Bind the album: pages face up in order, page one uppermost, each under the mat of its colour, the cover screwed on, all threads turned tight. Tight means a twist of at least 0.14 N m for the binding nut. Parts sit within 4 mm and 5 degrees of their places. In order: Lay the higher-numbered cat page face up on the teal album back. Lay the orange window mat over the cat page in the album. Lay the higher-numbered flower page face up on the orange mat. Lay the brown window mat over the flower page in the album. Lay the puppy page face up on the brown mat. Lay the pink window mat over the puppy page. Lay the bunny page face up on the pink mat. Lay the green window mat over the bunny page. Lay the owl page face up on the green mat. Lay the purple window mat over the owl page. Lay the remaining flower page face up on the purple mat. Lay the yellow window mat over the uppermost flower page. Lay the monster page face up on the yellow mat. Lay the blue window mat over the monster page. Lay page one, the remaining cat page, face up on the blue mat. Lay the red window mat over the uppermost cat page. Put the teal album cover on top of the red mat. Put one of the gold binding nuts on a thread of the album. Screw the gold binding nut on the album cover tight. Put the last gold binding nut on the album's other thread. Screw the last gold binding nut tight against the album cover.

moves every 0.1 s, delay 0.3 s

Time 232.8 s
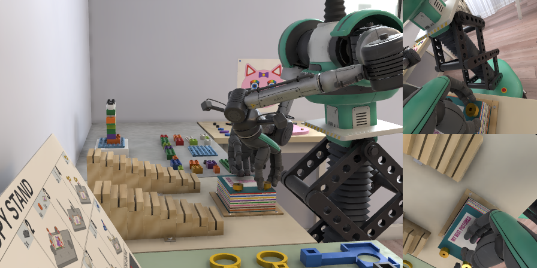C510 R525576552502535406494594535014t515532624i521561625m504561625r487562621l472564610e565569655 L542582529500600499450499413032t515477624i524431625m506430625r490460562l478461556e597505478

L500500501501448501500r500500502
L500500501501448501500t500499500i500502500m500502500r500500502
L500500501501453501500t500493500i500505500m500507500e535492506
L500500501501460501500t500490500i500505500m500505500
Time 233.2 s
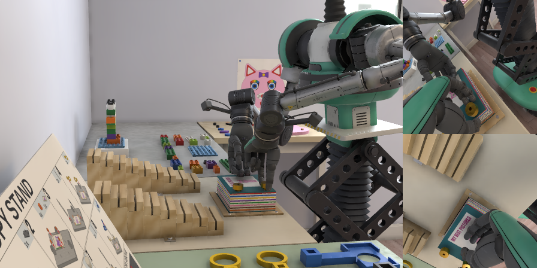C510 R525576552502535406494594535014t515532624i521561625m504561625r487562621l472564610e565569655 L543582529500600498524498403031t515476624i524431625m506430625r490460565l479461559e616501477

L499499500501466501500t500496500i500505500m500500499
Rm499508501 L499499500501477501500t500496500i500501500m500498499
Lt501493497i499506498m500506498r500500499
Lt502482494i498510497m500512497r500500497l500500498
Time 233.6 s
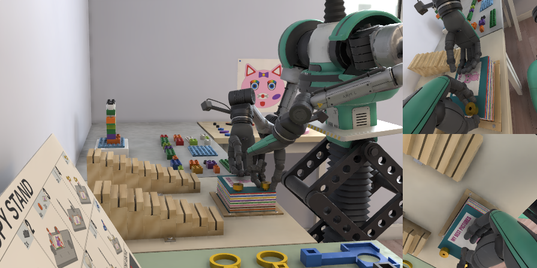C510 R525576552502535406494594535014t515532624i521561625m504561625r487562621l472564610e565569655 L543582529500600499576500435021t515470625i524434626m506434626r490460566l479461559e628498480

Lt502485495i499508497m500509497l501500497
Rm500508502 L499500500500501500500t502484495i499508498r500500497
L500500500500511499500t502480493i498510497m500509497r500500497l501499497
L500500499499525499500r500500497
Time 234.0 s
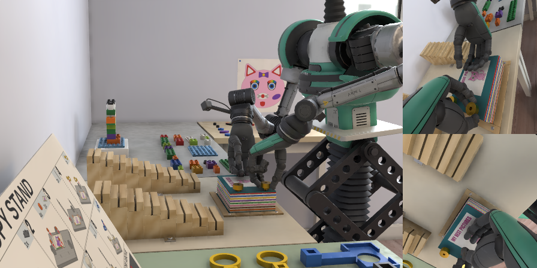C510 R524576552502535406494594535014t515532624i521561625m504561625r487562621l472564610e565569655 L543582530499600500581500441018t515469624i524436625m506436625r490460564l479461557e629497480

L500500500500534500500r500500497l500500498
L500500500500541500500m499510496r500499497l500500498
L500499500500548500500
L499499500500552500500r500499498l500499498
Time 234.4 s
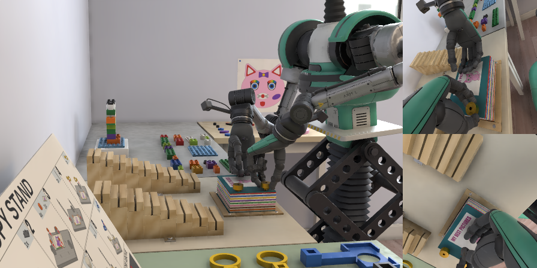C510 R524576552502535406494594535014t515532624i521561625m504562626r487562621l472564610e565569655 L543582529499600499559500419018t515468624i523436625m506436625r490460560l479460554e624499479

L499499500499553500500e454510497
L499499500499552500500t502479492i499511496r500499498
L499499499499552499500t502475491i499512496m500511496l500499499
L500499499499552499500t502478492i499510496m500510496e453506507
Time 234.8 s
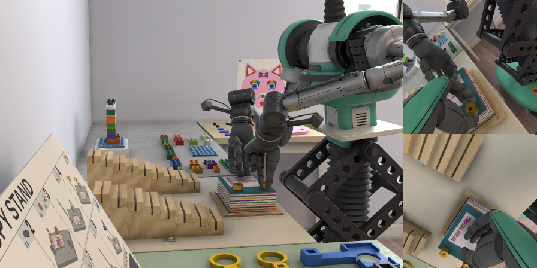C510 R524576552502535406494593535014t515532624i521561625m504562626r487562621l472564610e565569655 L542582529499600500490500401018t515469624i523436625m505436625r490459558l479460552e608503477

L500499499498553500500t502476490i498511496m500511495r499499499l500499499
Rm500507501 L500499500498552500500t503473489i498512496m500513495
L500499500499552499500t502478492i499509497m500510496r500498499
Rm500506501 L500499500499552499500e468500512
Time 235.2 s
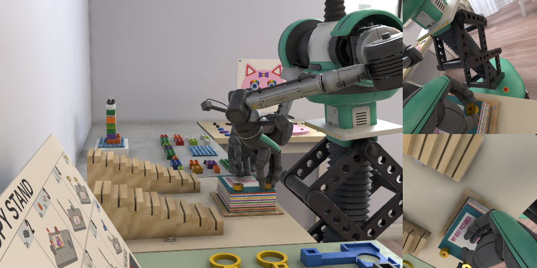C510 R524576552502535406494594535014t515532624i521561625m504562626r487562621l472564610e565568655 L542582529499600500423499437017t515468624i524437625m505436625r490458556l478458551e589506479

L500499500498552500500t502475491i498510497m500511496r500499500
L500499499498552500500t503472489i498512496m500512495
L500499499499550499500t502475490i498511496m500511495
L500499499499532499500t501489497i500504499m500505498e491495504
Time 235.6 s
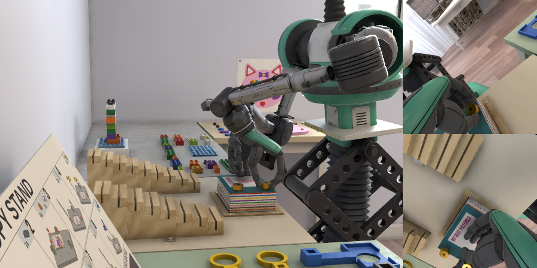C510 R524577552502535406494594535014t515532624i521561625m504561625r487562621l472564610e565569655 L542582530499600500400499509017t515469624i524438625m505437625r490457556l478458551e575507484

L501499499499507500500t500501500i500499500m500499500
Rm499507501 L501499499500481500500t500501500i500498500
L501500499501460500500t500501500i500497500m500498500
L500501499501450501500t500501500i500497500m500497500
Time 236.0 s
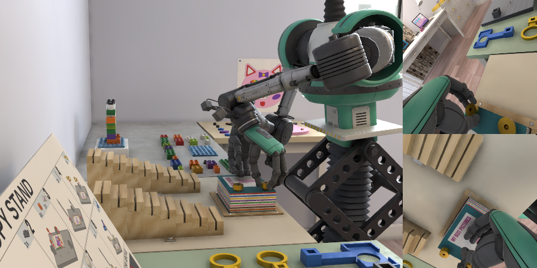C510 R525576552502535406494594535014t515532624i521561625m504561625r487562621l472564610e565569655 L542582530499600499415500553019t515470624i524438625m505436625r490457556l478458551e571506487

L500500499501448501500t500504500i500495500m500495500
Rm500508501 L500500499501448500500t500505499m500495500r500500503l500501501e527497488
L501500500501448500500t500504500m501498501r500502506l501502505
L500500500501447501500m501500500r500503507l500502504
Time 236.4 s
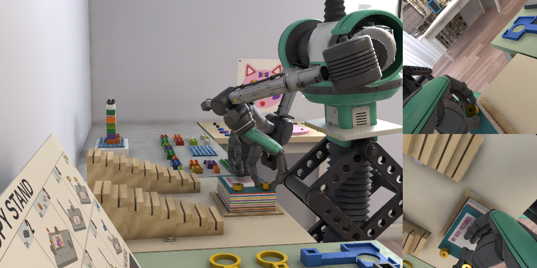C510 R524576552502535406494594535014t515532624i521561625m504561625r487562621l472564610e565569655 L542582529499600499400499491025t515473624i524434625m505432625r490457556l478458551e578508483

L501500500501447501500i500499500r500501504l501501506
L500500500501448501500i500499501r500500502
Rm500509502 L500500500501448501500t500499500r500500502l501500504
L500500500502448500500r500500502l500500502
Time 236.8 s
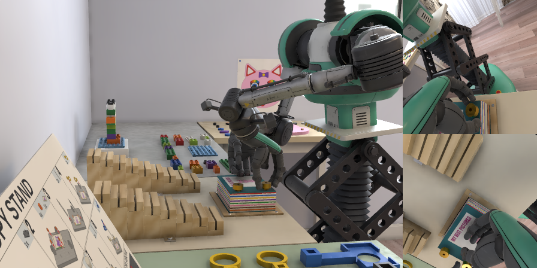C510 R525576552502535406494594535014t515532624i521561625m504561625r487562621l472564610e565569655 L542582529499600499435499424031t515477624i524431625m506430625r490459563l478460556e592506478

L500500500502448501500
L500500501501447501500r500501501
L500500501501448501500t500498500i500503500m500501501r500501501
L499500501501453501500t500495500i500506500m500506501e535491506
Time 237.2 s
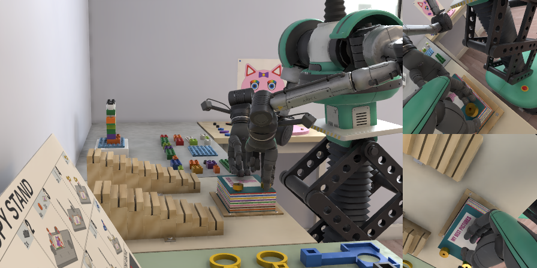C510 R525576552502535406494594535014t515532624i521561625m504562625r487562621l472564610e565569655 L543582529500600499505499400031t515476624i524430626m506431625r490459565l479461559e611502477

L499499500501460501500t500495500i500506500m500510500
Rm499508502 L499499500501465501500t500495500i500506500m500501500
L499499500500477501500t500495500i500501500m500499499
Rm499507501 L500500500500491500500
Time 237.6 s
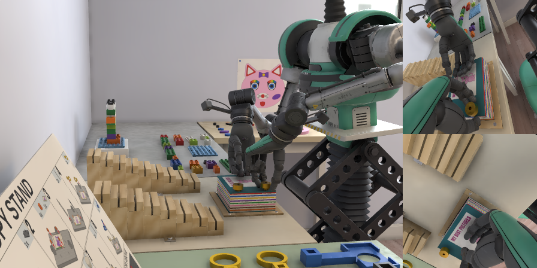C510 R525576552502535406494594535014t515532624i521561625m504562625r487562621l472564610e565569654 L543582530500600499567500426023t515472624i524435626m506434626r490460566l479461559e626498479

L500500500500498500500t501492498i499507498m500508498
Lt503481493i498514496m499514496r500500497l500500498
Lt504471487i497519493m499517493l501500497
Rm500507501 L500500500500501500500r500500497
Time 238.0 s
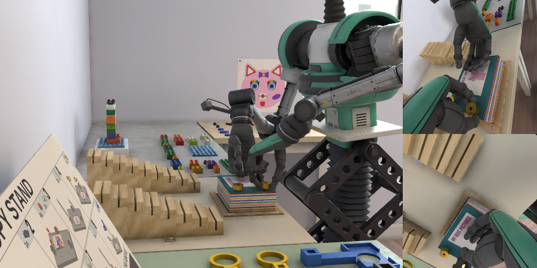C510 R524576552502535406494594535014t515532624i521561625m504562626r487562621l472564610e565569654 L543582530499600499581500441020t514470625i524435626m506435625r490460566l479461559e628497480

L500500500500511499500t505472489i497517494m500515494r500500497l501499498
L500500500500525499500t504478492i497514495m500511495l501500498
L501500500500533500500t504474490i497516495m499513495r500500497l500500498
Rm500507501 L501499500500539500500t504471488i497517494m499514494l500500498
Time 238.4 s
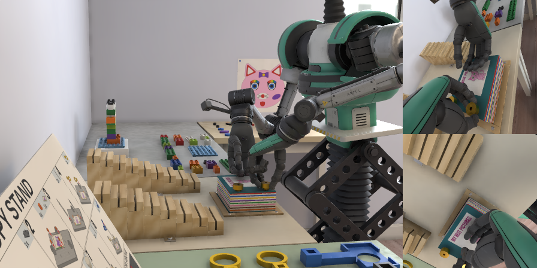C510 R524576552502535406494594535014t515532624i521561625m504562625r487562621l472564610e565569654 L543582530499600499577500436016t514469624i525437626m506437625r490460562l479460556e627497479

L501499499500547500500t504472489r500499497l500500498
L500499499500552499500t504473489l500499498
Rm500507501 L500499499499553499500t505474490i497516494m500513494r500499498l500499498e454509496
L500499499499553500500t505476491m500513495
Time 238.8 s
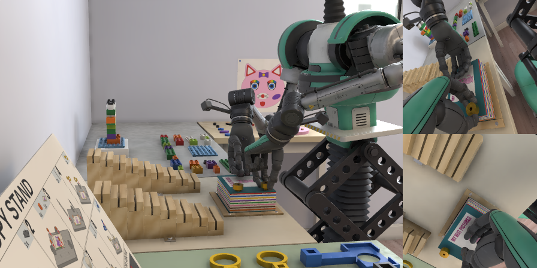C510 R524576552502535406494594535014t515532624i521561625m504562625r487562621l472564610e565569654 L542582529499600499530500405016t514469624i525437626m506437625r490460559l479460554e618501477

L500499499499552500500t504477491i497514495m499512495r499499499l500499499
L501499499499552499500t504476491i496515495l500499499
L500499499498552499500t504476491r500499499
L500499499498552499500i497514495m500511495r500499499
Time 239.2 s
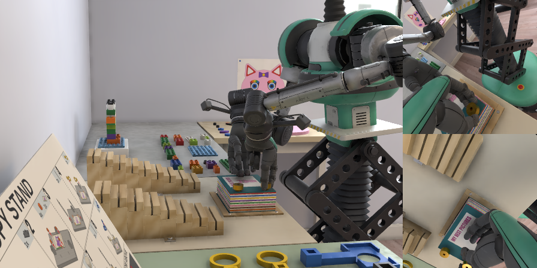C510 R525576552502535406494594535014t515532624i521561625m504562625r487562621l472564610e565568655 L542582530498600500455499411017t515469624i525438626m506438625r490459557l478459552e598505477

L500499499498552500500e464503512
L499499498499552500500t503479493i498513496m501509497
L499499498499552500500t503476491i498515495m500510496r500499500
L499499499498552500500t503475491m500511495e478499510
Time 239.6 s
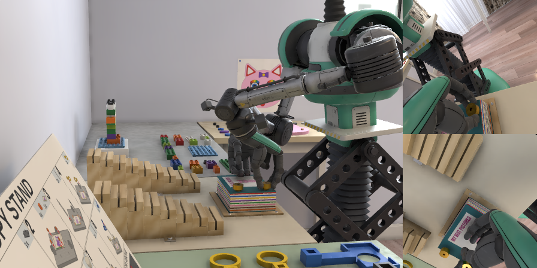C510 R525576552502535406494594535014t515532624i521561625m504561625r487562621l472564610e565569655 L542582530499600500405499468017t515469624i523437626m505438625r490458556l478458551e581508482

Rm499507502 L500500499498551500500t503478493i498513496m500510496e481494509
L500499499499534500500t501490497i499506498m500504498
L499499499499510500500t501500500i500499500m500499500r500501500
L500500499500484500500t500501500i500498500m500498500
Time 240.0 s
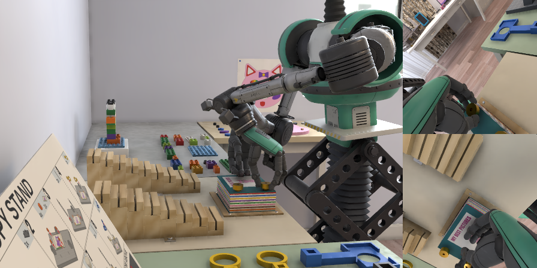C510 R525576552502535406494594535014t515532624i521561625m504562625r487562621l472564610e565569655 L542582530499600500410499544017t515470624i524438626m506439625r490457556l478458551e572507486

L500500499500463500500t500501500i500498500m500498500e510499494
Rm500507501 L500500499501451501500t501501499i500497500m500498500
L500500499501448501500t501502499i500496500m500496500
L500500499501448500500t500505500i500494500m500493500r500501504l501502502
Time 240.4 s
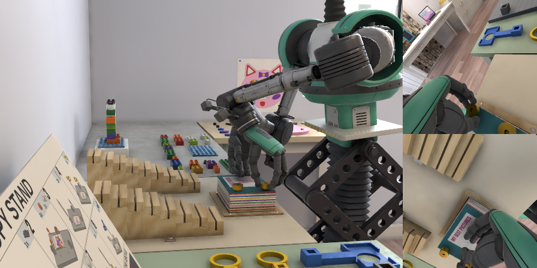C510 R524576552502535406494594535014t515532624i521561625m504562626r487562621l472564610e565569655 L542582530500600499405500531022t514473625i523436626m506436625r490458556l478458551e572507486

L500500500501448500500t500503501m501495500l501503503e531497488
Rm500507501 L500500500501448501500i500498500r500501507l500501504
L500500500501448501500r500501505l500501503
Rm500507500 L501500500502448500500m500501500r500501504
